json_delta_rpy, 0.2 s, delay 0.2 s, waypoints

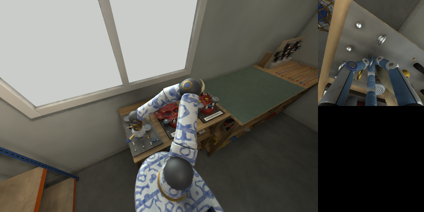R 394 50 891, 1 0 -100, 100 -6 1, 0, tips 0 -5 147, 7 5 147, -7 5 147. Base. Camera 11 112 1612, 60 -34 -72, -49 -87 0

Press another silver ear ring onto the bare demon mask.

{"arm": {"position": {"x": 16.4, "y": -32.1, "z": 50.0}, "rotation": {"roll": 0.0, "pitch": 0.2, "yaw": 0.7}, "thumb": {"thumb_x": 0.0, "thumb_y": 7.1, "thumb_z": -3.0}, "index": {"index_x": -7.0, "index_y": -4.9, "index_z": -4.0}, "middle": {"middle_x": 7.2, "middle_y": -4.7, "middle_z": -3.8}}, "base": {"forward": 0.0, "left": -0.1, "turn_left": 0.0}}
